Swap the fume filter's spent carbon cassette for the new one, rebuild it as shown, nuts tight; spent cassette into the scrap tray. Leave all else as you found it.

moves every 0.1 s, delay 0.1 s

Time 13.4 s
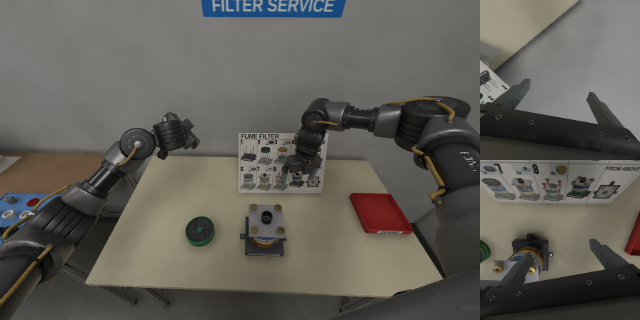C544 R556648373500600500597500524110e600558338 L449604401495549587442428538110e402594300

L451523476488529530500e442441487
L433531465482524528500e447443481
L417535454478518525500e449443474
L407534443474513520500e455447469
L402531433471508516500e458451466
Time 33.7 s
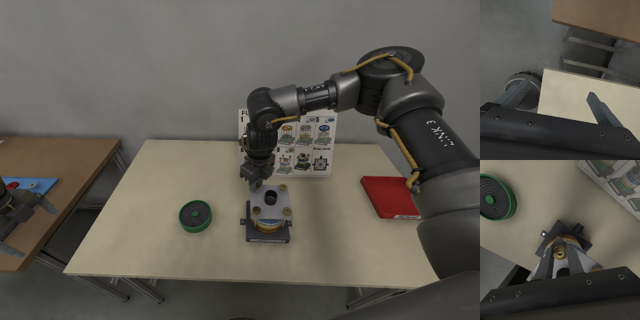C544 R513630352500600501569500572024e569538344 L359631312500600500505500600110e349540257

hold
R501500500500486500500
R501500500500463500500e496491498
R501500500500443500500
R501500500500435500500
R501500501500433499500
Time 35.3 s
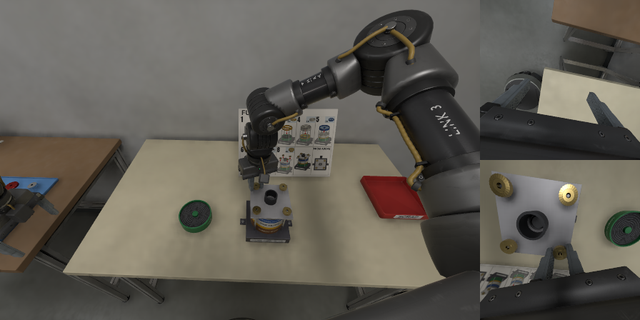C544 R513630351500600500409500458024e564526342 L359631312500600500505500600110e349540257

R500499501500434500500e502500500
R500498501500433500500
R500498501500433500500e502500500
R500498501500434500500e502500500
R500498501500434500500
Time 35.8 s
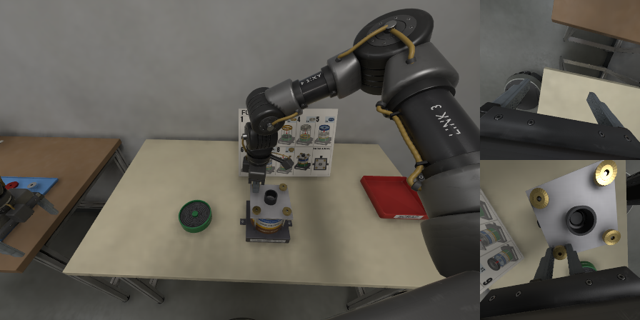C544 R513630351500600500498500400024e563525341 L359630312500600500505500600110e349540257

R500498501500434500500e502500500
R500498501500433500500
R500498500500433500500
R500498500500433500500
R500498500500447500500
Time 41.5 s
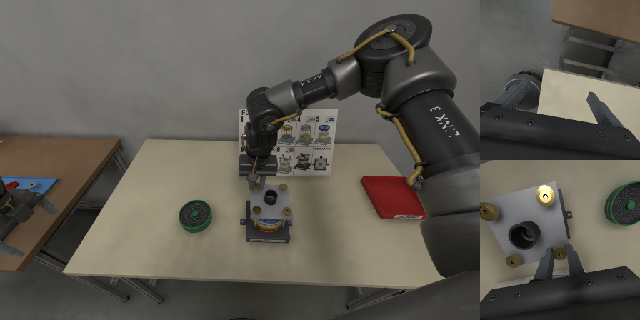C544 R513630351500600499400500492025e564527342 L359631312500600500505500600110e349540257

R500498501501433501500e500497499
R500498501500433501500e502499500
R500498501500433500500
R500497501500433500500e502500500
R500497501500433500500
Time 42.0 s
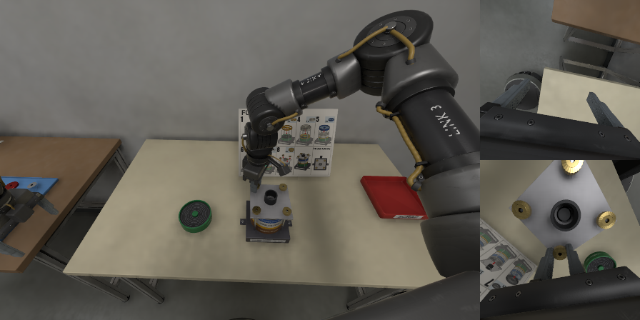C544 R513630351500600500464500407025e563526341 L359630312500600500505500600110e348540257

R500497501500433501500
R500497501500433501500e503500500
R500497501500433500500
R500497501500434500500
R500497501501433500500
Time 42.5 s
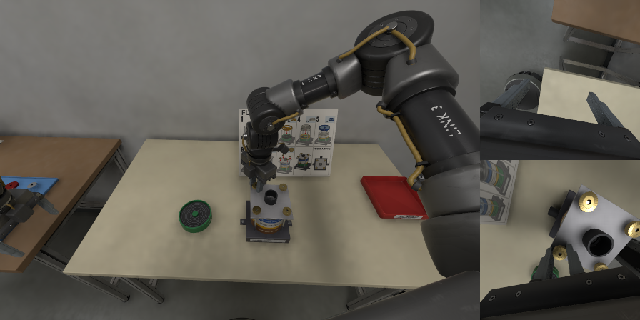C544 R513630351500600500569500427025e564526341 L359630312500600500505500600110e349540257

R500497501501447500500
R501497501500471500500
R501497501500490500500
hold
hold
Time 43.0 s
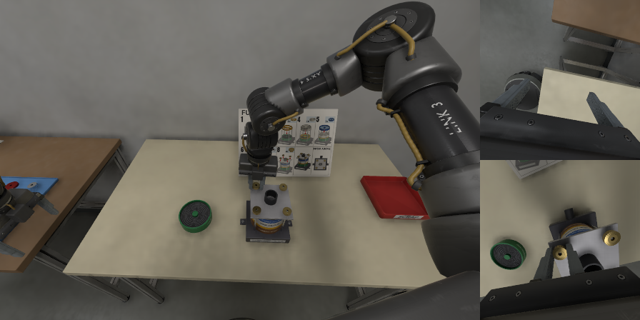C544 R513630351500600500599500490025e562523341 L359631312500600500505500600110e349540257

R501497501501501500510
R501497501501505500509
R501497501500526500500
R501497501500549500500
R500500499500563500500e505509503
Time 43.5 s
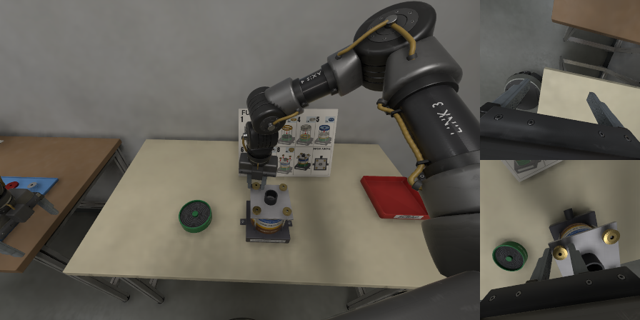C544 R513629352500600500598500479034e563523341 L359631312500600500505500600110e349540257

R500501499500566500500
R500501500500566500500
R500500500500567500500
R500500500500566500500e504509502
R500500500500566500500
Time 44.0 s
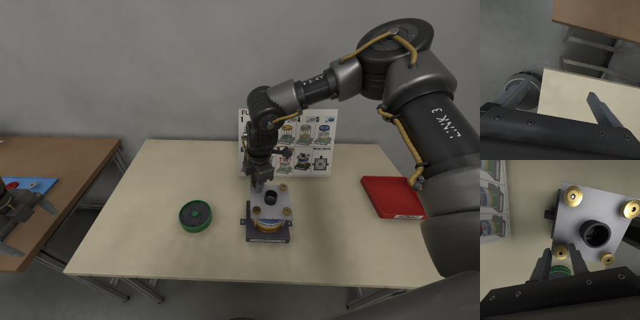C544 R513629352500600500526500403034e566529342 L359631312500600500505500600110e349540257

R500501500500566500500
R500500499500567500500
R501500500500567500500e503508502
R501501500500567500500
R500500500500566500500
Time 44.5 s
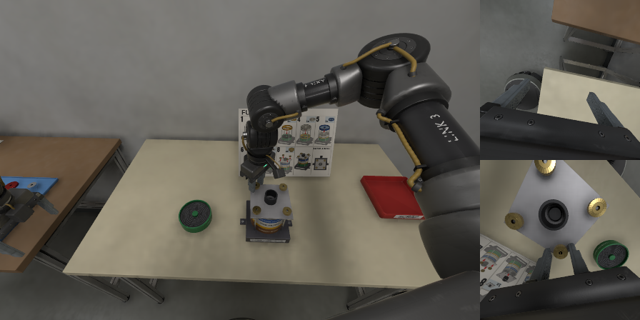C544 R513629352500600500425500434034e568534343 L359630312500600500505500600110e349540257

R500501499500566500500
R500500500500567500500e500501500
R500500500500567500500e498496499
R500499500500566500500
R500500499500566500500e500500500
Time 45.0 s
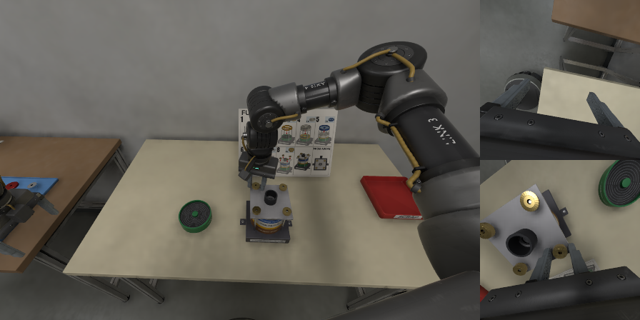C544 R513629352500600500408500540034e568536344 L358631312500600500505500600110e348540257

R500500500500566500500e499498500
R500500500500567500500
R500500500500567500500e500500500
R500501500500566500500e500499500
R500500500500566500500
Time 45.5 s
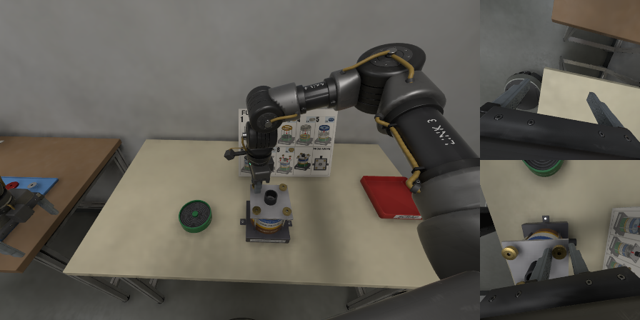C544 R513629352500600501496499600034e568537344 L359631312500600500505500600110e349540257

R500500500500562501479e503506501
R501500499500542501500
R501500499500518500500
R501500500
R501500501500496500500
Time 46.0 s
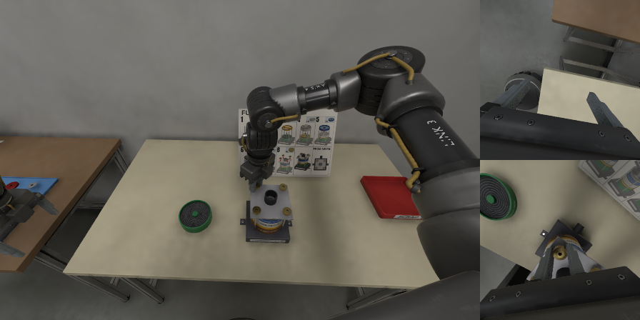C544 R513630351500600500570500572025e569538344 L359631312500600500505500600110e349540257

R501500501500475500500
R501499501500452500500e496490498
R501499501500437500500
R501499501500433499500
R501499501500433499500
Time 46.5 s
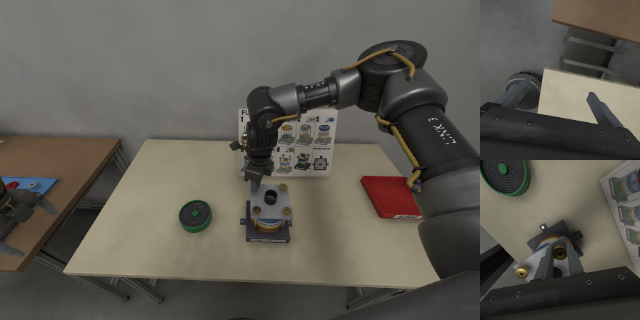C544 R513629352499600500525500597025e568535344 L359630312500600500505500600110e349540257

R501499501500432500500e496489498
R501499501500432500500
R501499501501432500500e495486497
R501499501501433500500
R501499501501433500500
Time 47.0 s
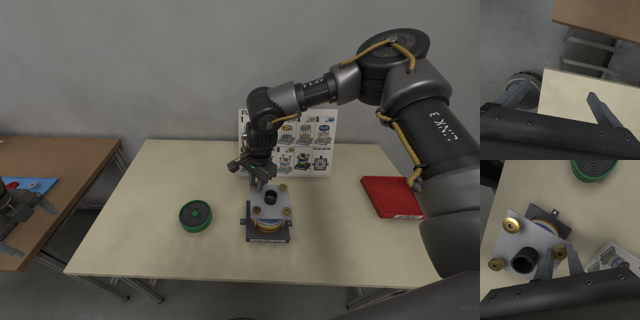C544 R513630351500600500424500565025e566531343 L359631312500600500505500600110e349540257

R501499501501433500500e493487496
R501498502501433500500
R501498502501433500500e496491497
R501498502501433500500e502499500
R500498501500433500500
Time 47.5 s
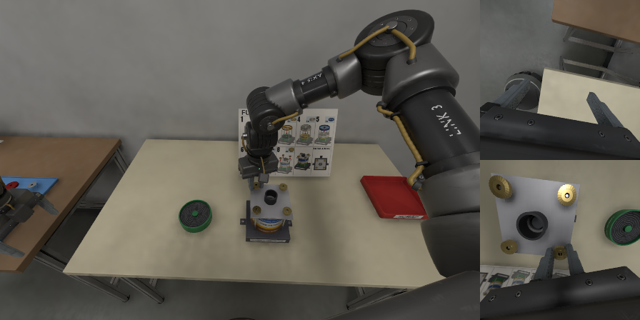C544 R513629351500600500408500460025e564526342 L359630312500600500505500600110e349540257

R500498501500433500500e501500500
R500498501501432500500
R500498501500433501500
R500499501500434500500e501499500
R500499501500434500500
